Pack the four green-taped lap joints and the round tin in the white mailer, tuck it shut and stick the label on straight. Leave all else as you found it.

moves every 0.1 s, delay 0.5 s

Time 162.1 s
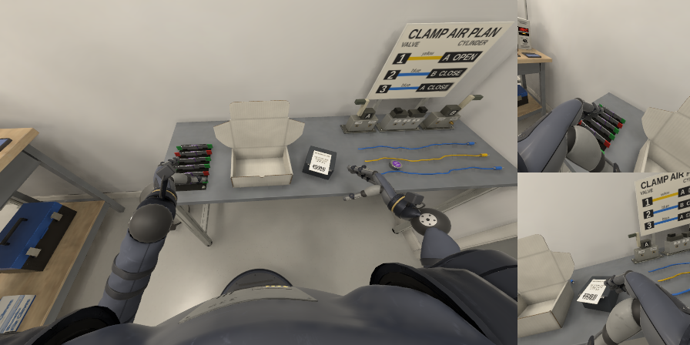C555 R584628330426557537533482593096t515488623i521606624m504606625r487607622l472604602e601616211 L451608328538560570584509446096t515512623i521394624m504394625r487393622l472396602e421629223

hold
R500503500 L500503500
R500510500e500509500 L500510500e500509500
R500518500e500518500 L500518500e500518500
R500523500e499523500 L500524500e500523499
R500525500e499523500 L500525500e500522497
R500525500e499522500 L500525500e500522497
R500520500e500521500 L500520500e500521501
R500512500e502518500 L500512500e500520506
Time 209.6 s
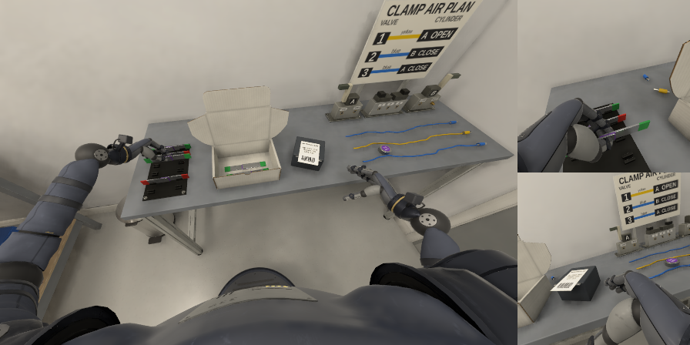C555 R583628330427557537533482593096t515488623i521606624m504606625r487607622l472604602e601616211 L415629360553584511517503402001t515462624i524446626m506446625r490459558l479460553e385598251

L551488495491502498500
L552490496491501498500
L552494497491500499500
L552498498492500500500
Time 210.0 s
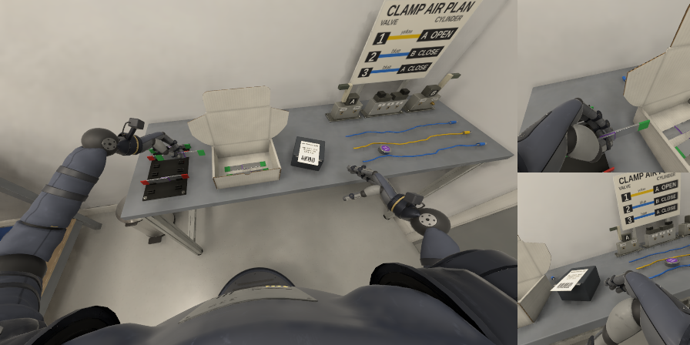C555 R583628330426557537533482593096t515488623i521606624m504606625r487607622l472604602e601616211 L434619355556583500513491401001t515462624i524446626m506446625r490458556l478459552e386597256

L552503499493500500500
L551507500494499500500
L548511501495497501500
L543515501496497502500
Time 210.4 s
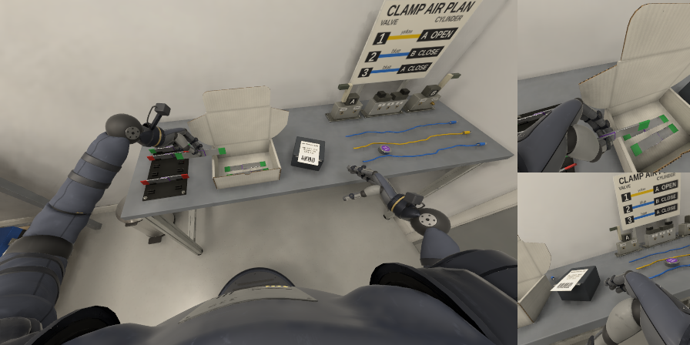C555 R583628330427557537533482593096t515488623i521606624m504606625r487607622l472604602e601616211 L455613352559580488511477403001t515462624i524446626m506446625r489458556l478458551e393598267

L534514500497497502500
L523509500498498501500
L512504500
L504502500
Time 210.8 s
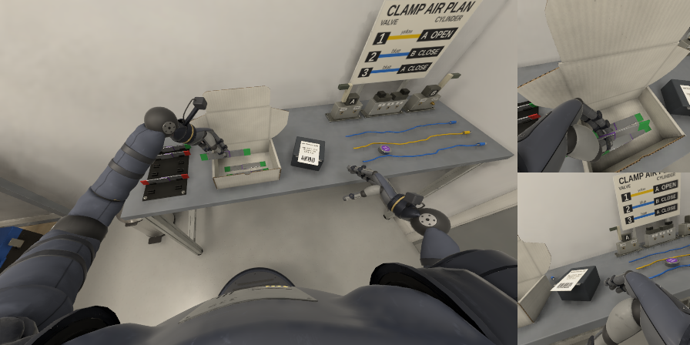C555 R583628330427557537533482593096t515488623i521606624m504606625r487607622l472604602e601616211 L477614351559578480511467406001t515462624i524446626m506446625r489458556l478458551e406600279

hold
hold
hold
L500506500
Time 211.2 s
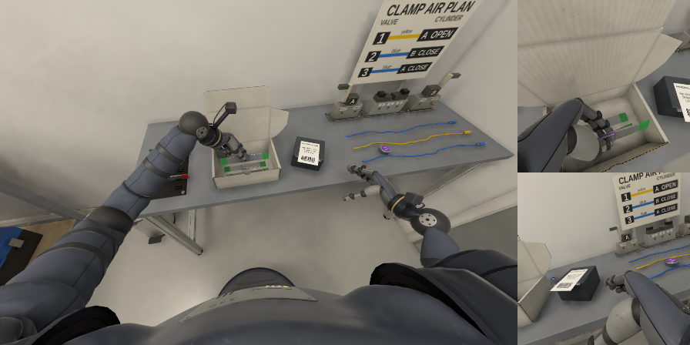C555 R583628330426557537533482593096t515488623i521606624m504606625r487607622l472604602e601616211 L492619352558578478516463409001t515462624i524446626m506446625r489458556l478458551e416603284

L500514500
L499525500e498506493
L499531500t502485495i498508497m500507497
L500532500t501495498i499503499m500502499
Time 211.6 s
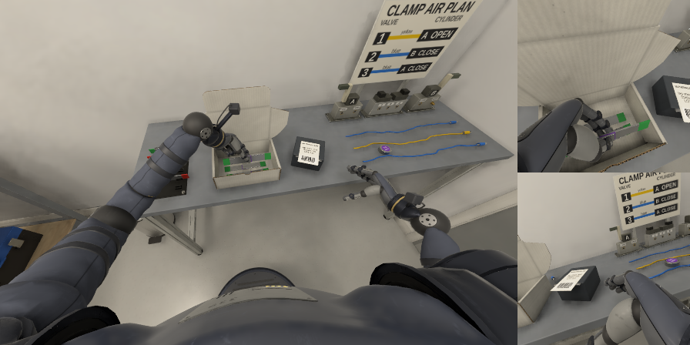C555 R583628330426557537533482593096t515488623i521606624m504606625r487607622l472604602e601616211 L493620352558578478516462409001t515462624i524446626m506446625r489458556l478458551e418603284

L500528499t500501500i500499500m500499500
L500520500500499501500t500502500i500498500m500498500
L500512500t500503500i500497500m500497500
L500505501501500500500t500504500i500496500m500496500
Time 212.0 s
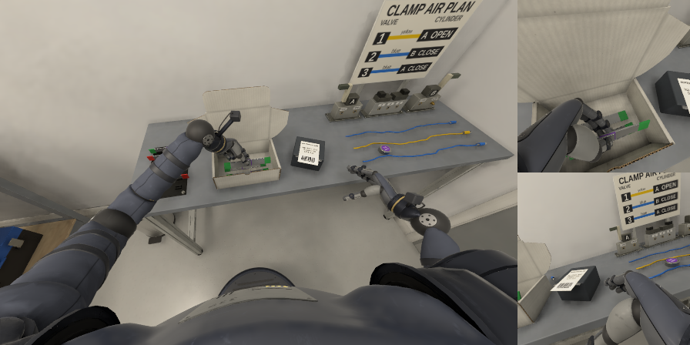C555 R583628330426557537533482593096t515488623i521606624m504606625r487607622l472604602e601616211 L493627352558578478516462409001t515462624i524446626m506446625r489458556l478458551e417605282

L499501502t500506500i500493500m500494500r500500503l501501504
L499497503502500500500t500503500m500495500r500501504l500501503
L500495503503500501500t500502500r500502507l501502506
L500495503504500501500r500500504l500500503
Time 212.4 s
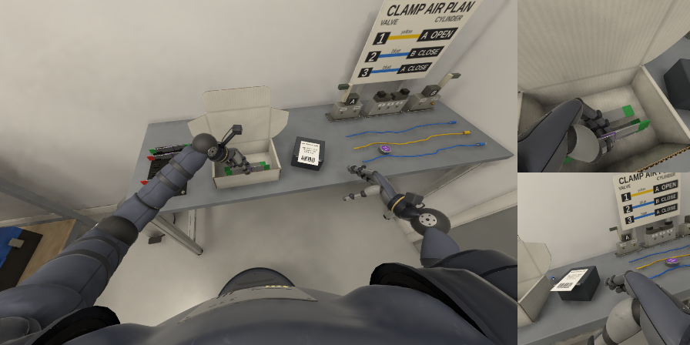C555 R583628330427557537533482593096t515488623i521606624m504606625r487607622l472604602e601616211 L493638352558579478517462409005t515464624i524444626m506444625r489458556l478458551e418608279

L499497502r500499503l500500503
Lr500500502l500500502
L500499500r500500502
hold
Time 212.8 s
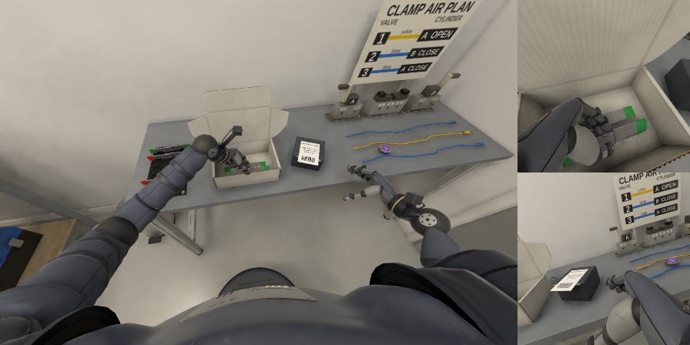C555 R583628330426557537533482593096t515488623i521606624m504606625r487607622l472604602e601616211 L493638353558579480517464408017t515469624i524437626m506437625r490458559l478460554e418609279

Lr500501501
L500499500l501501501
L499492500502500500500r500501501
L497483501503499500500
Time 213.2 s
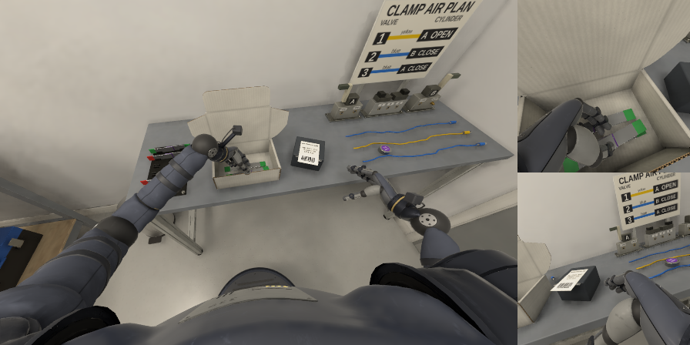C555 R583628330426557537533482593096t515488623i521606624m504606625r487607622l472604602e601616211 L493637354557580482517467407018t515470624i524437626m506437625r490459565l478460559e418608279

L488473502504499500500
L477467503504499499500
L466467503505498499500
L458471502505498499500
L453478499505499499500e466488484
L451485497505499500500e465488479
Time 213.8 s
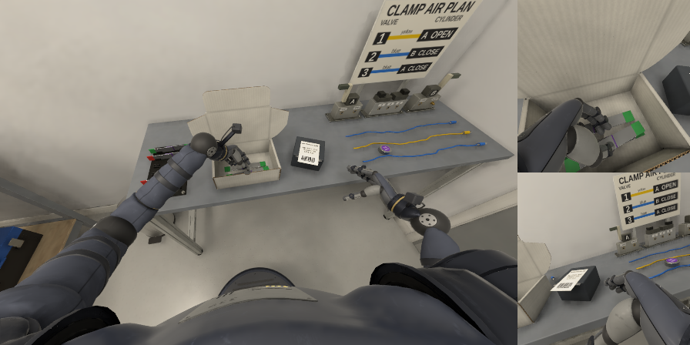C555 R583628330426557537533482593096t515488623i521606624m504606625r487607622l472604602e601616211 L492633354557581484517469406018t515470624i524437626m506437625r490460566l479461560e417608279

L449492495506500501500
L448497495506500501500
L448502499506500501500
L450504504506500501500
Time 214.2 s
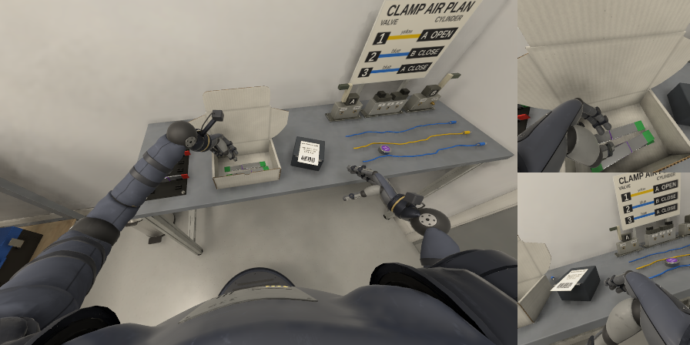C555 R583628330426557537533482593096t515488623i521606624m504606625r487607622l472604602e601616211 L479620355558581491519476405018t515470624i524437626m506437625r490460566l479461560e408604277

L452508510506500502500
L454510516505500502500
L456513522505500502500
L458515527505501502500
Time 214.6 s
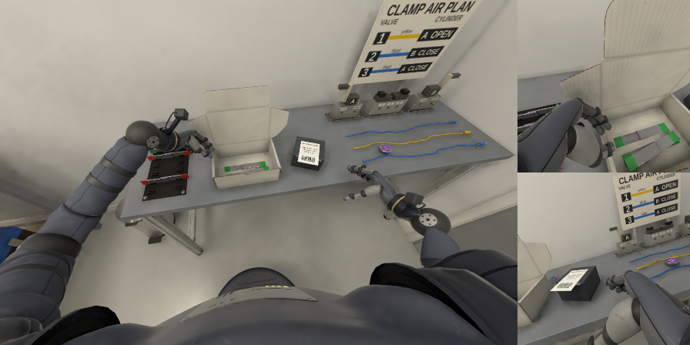C555 R583628330426557537533482593096t515488623i521606624m504606625r487607622l472604602e601616211 L458616354558582499520484403018t515470624i524437626m506437625r490460566l479461560e393599266

L460517531505501502500
L461517533505500502500
L462518532505500502500
L464519531505500503500
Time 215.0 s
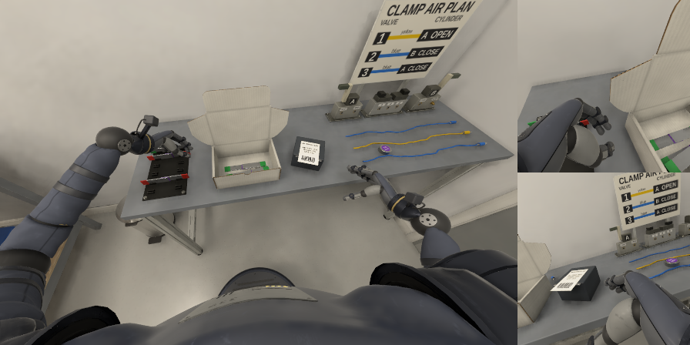C555 R583627330426557537533482593096t515488623i521606624m504606625r487607622l472604602e601616211 L437619358556583505520493402018t515470624i524437626m506437625r490460566l479461560e386596258

L470519526504500502500
L477520520503500502500
L486520512
L494519505
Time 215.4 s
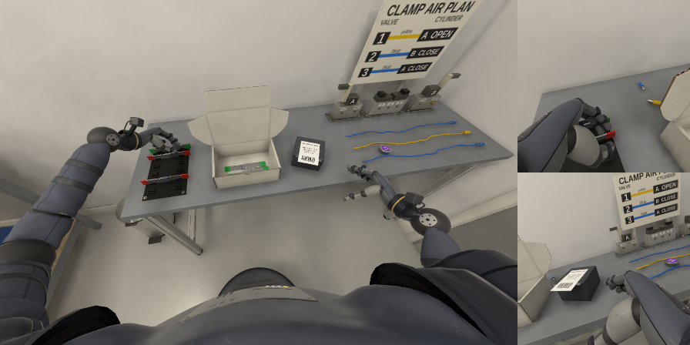C555 R583628330427557537533482593096t515488623i521606624m504606625r487607622l472604602e601616211 L419626370554584511519500402018t515470624i524437626m506437625r490460566l479461560e389596262

L498514502
L500510501
L500505500
hold
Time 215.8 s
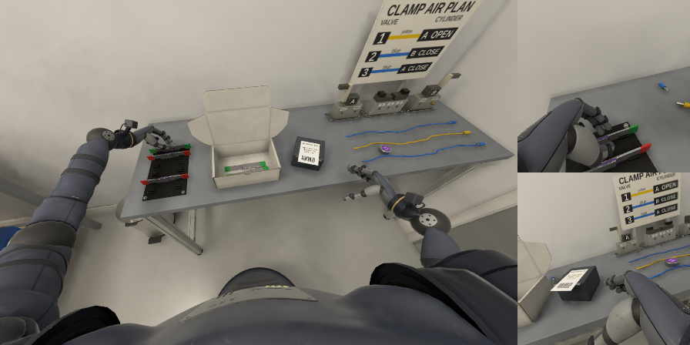C555 R583628330427557537533482593096t515488623i521606624m504606625r487607622l472604602e601616211 L406634381552584515518506402018t515470624i524437626m506437625r490460566l479461560e395596271

hold
hold
Lt500496500i500506500m500505500
hold
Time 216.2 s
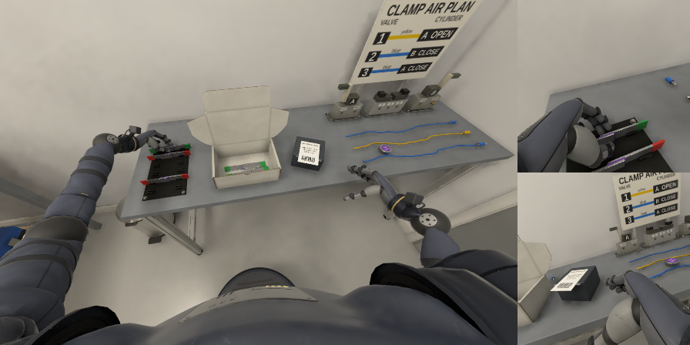C555 R583628330427557537533482593096t515488623i521606624m504606625r487607622l472604602e601616211 L404640383551584515518507402018t515470624i524437626m506437625r490460566l479461560e397597274

Lt500496501i500507500m500505500
Lt500496500i500507499m500505499
Lt500495500i500507500m500505500
Lt500494500i500504500m500505500
Lt500496498i499503498m500501499
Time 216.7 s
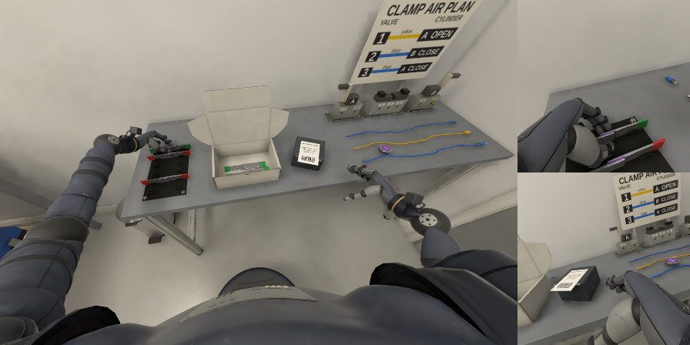C555 R583628330426557537533482593096t515488623i521606624m504606625r487607622l472604602e601616211 L404641383551585515518507402016t515469624i524438626m506438626r490460566l479461560e397597274

Lt501488495i497507496m499504496r500500498l500499498
Lt502480492i497510495m499508495r500500497l501500497
Lt503479492i497511495m499509496l501500497
L500496500t503480492r500500497l501499497
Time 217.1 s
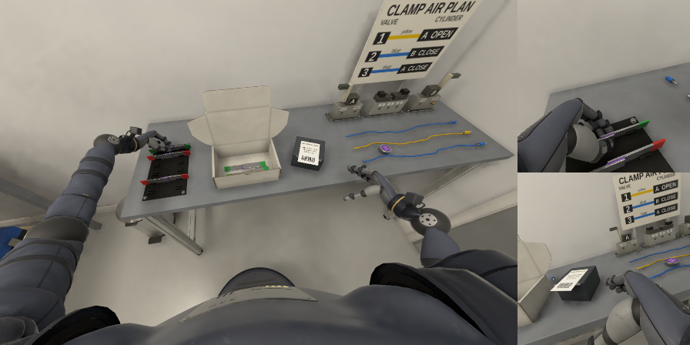C555 R583628330426557537533482593096t515488623i521606624m504606625r487607622l472604602e601616211 L404641383551585515519507402004t515464625i525446626m506444625r490460566l479461560e397597274

L500492500i497512495m500509496r500500497l501499497
L501484497
L502475493499501500500r500499497l500500498
L505467486498502500500
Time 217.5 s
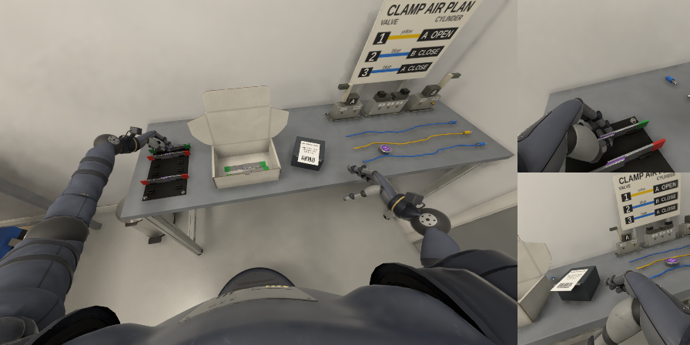C555 R583628330426557537533482593096t515488623i521606624m504606625r487607622l472604602e601616211 L404641383551585515518507402002t515462624i524446626m506445624r490460564l479461558e397597273

L508463477497504500500m499509495r500499497l500500498
L513463470496505500500e476487478
L517465467495505500500
L522468468495504499500r500499499l500499499
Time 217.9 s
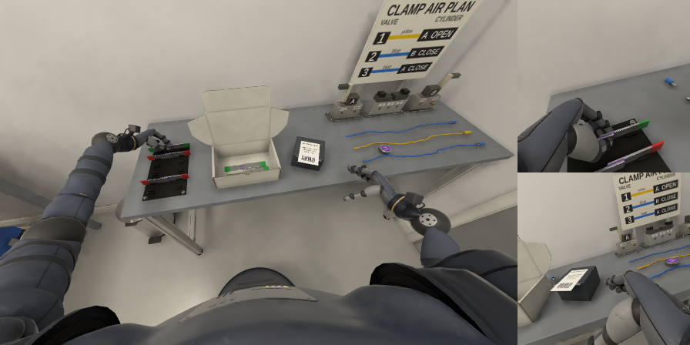C555 R583628330426557537533482593096t515488623i521606624m504606625r487607622l472604602e601616211 L404637382551585515519507402001t515462624i524446626m506445625r490460561l479460554e396596272

L527472470495503499500
L533476473495503499500
L538481475495503499500r500499499l500499499
L543486479495502499500
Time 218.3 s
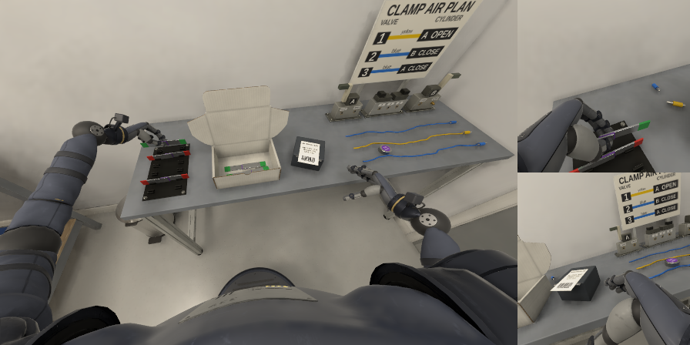C555 R583628330426557537533482593096t515488623i521606624m504606625r487607622l472604602e601616211 L408623374551585510514503401001t515462624i524446626m507445625r490459557l479460552e388592265

L547490482495501500500
L551495487495500499500
L551499491495499499500
L551503496495499499500
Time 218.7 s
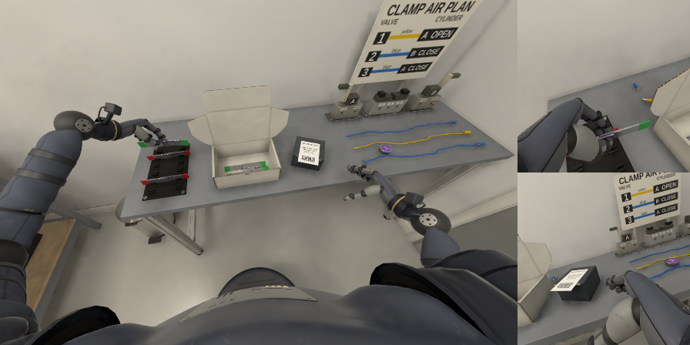C555 R583627330426557537533482593096t515488623i521606624m504606625r487607622l472604602e601616211 L419610361551586502510497401001t515462624i524446626m507445625r490458557l478459551e382588259

L551507500495499499500
L551511505495498499500
L550514509495497499500
L550516512495497499500
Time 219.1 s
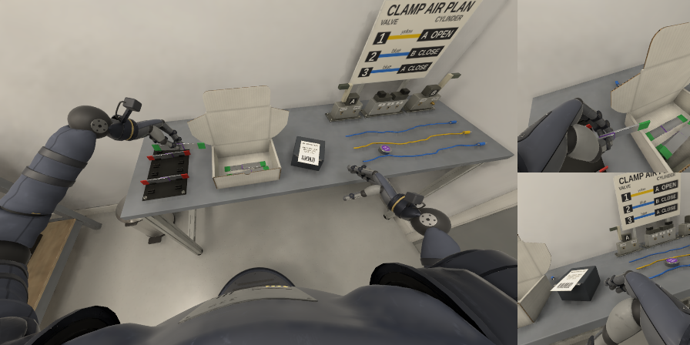C555 R583627330427557537533482593096t515488623i521606624m504606625r487607622l472604602e601616211 L439606353552585496509490401001t515462624i524446626m507445625r490457556l478458550e383589261

L550517513495497499500
L547516512495497499500
L541514511496497499500
L532511508497497499500
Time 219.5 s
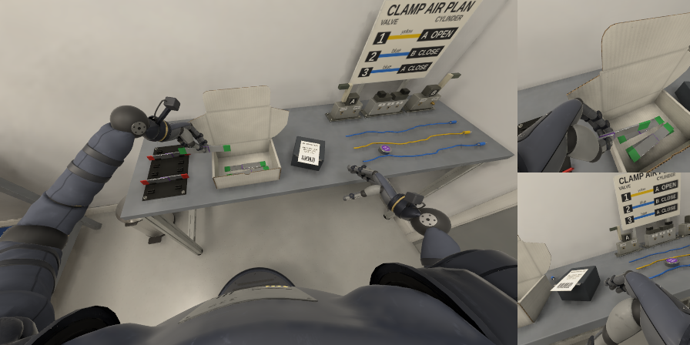C555 R583627330427557537533482593096t515488623i521606624m504606625r487607622l472604602e601616211 L460609352553584490511482402001t515462624i524446626m507445625r490457556l478458550e393594271

L521508505498498499500
L511504503
hold
hold
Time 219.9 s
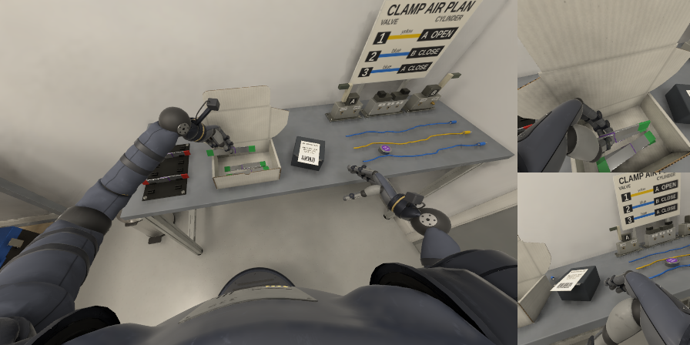C555 R583627330427557537533482593096t515488623i521606624m504606625r487607622l472604602e601616211 L481616358555582486515474404001t515462624i524446626m507445625r490457556l478458550e408598283

hold
hold
L500507500
L500515500
